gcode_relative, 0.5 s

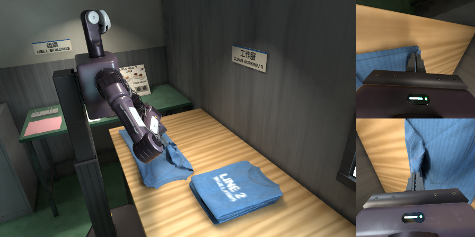R 308 -119 127, 50 1 -86, -86 -1 -50, 2. L 362 369 50, 51 1 -86, 86 1 51, 3. Base. Camera -28 -1240 842, 31 84 -44, 92 -38 -6

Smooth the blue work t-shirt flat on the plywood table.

T1 G91 G1 X-24.9 Y-2.0 Z-24.6 A-0.2 B-2.9 C-0.2 S0.0
T2 G91 G1 X-8.4 Y-0.6 Z-6.1 A0.2 B-3.0 C0.0 S0.0
